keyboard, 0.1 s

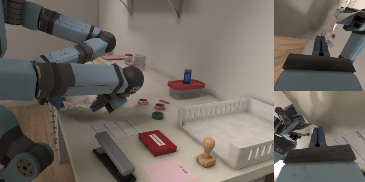R -120 294 696, -65 68 33, 60 73 -32, 2. L -242 296 705, 76 52 -40, 46 -85 -25, 2. Camera 341, 2 32 95, 100 -6 0

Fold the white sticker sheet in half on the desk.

R> x2 L> x1
